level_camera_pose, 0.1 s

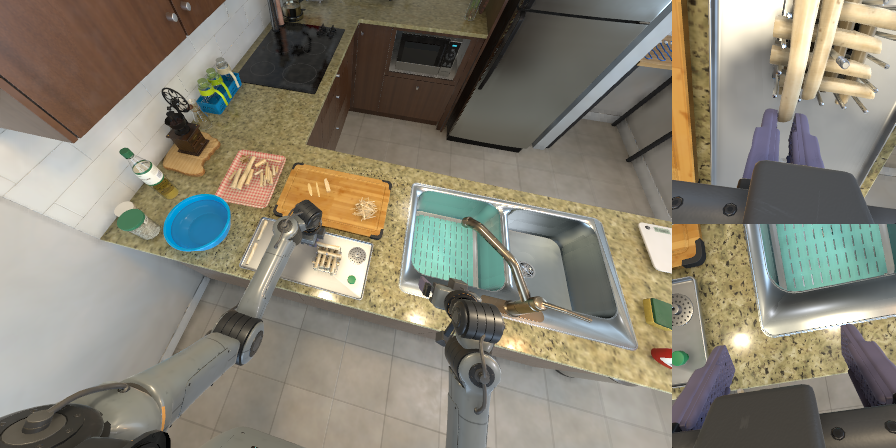R 292 653 137, 13 87 48, 97 0 -26, 94. L -84 809 339, 0 100 0, -26 0 -97, 13. Base. Head 15 63. Camera 1815, 0 89 45, 100 0 0
R573663284513587548597500474094 L479702335500600500474500403013 B500500500 E500500

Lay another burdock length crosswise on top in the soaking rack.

L479707335500600500474500403011
